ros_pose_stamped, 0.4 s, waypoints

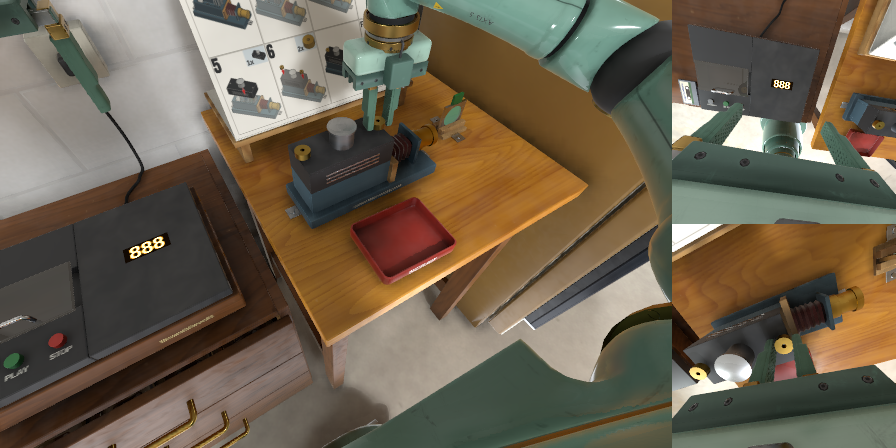R 539 -291 139, 0 0 -100, -7 -100 0, 23. L 557 114 265, 0 0 -100, 0 -100 0, 110. Base. Camera 180 -34 454, 52 -26 -81, -45 -89 0
right_pose: {position: {x: 0.5387, y: -0.2912, z: 0.1391}, orientation: {x: -0.999, y: 0.037, z: 0.001, w: 0.002}}
right_gripper: {position: 0.0235}
left_pose: {position: {x: 0.5572, y: 0.1135, z: 0.2647}, orientation: {x: -1.000, y: 0.000, z: 0.001, w: 0.000}}
left_gripper: {position: 0.1100}
base: {forward: 0.0000, left: 0.0000, turn_left: 0.000}

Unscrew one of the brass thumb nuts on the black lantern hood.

right_pose: {position: {x: 0.5389, y: -0.2900, z: 0.1424}, orientation: {x: -0.912, y: -0.410, z: -0.004, w: 0.003}}
right_gripper: {position: 0.0003}
left_pose: {position: {x: 0.5567, y: 0.1138, z: 0.2649}, orientation: {x: -1.000, y: 0.000, z: 0.000, w: 0.000}}
